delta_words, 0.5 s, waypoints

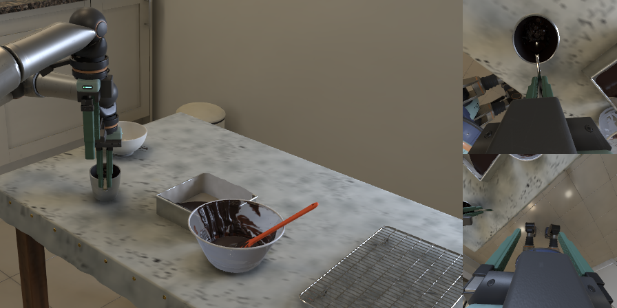R -240 548 1199, 0 100 0, 7 0 -100, 80. L -271 782 1484, -1 100 -5, 99 1 16, 8. Camera 1628, 2 42 91, 100 -5 0

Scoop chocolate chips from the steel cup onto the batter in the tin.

R right 0 L right 1 down 6 near 5 tipaway 20 tipleft 3 close 8
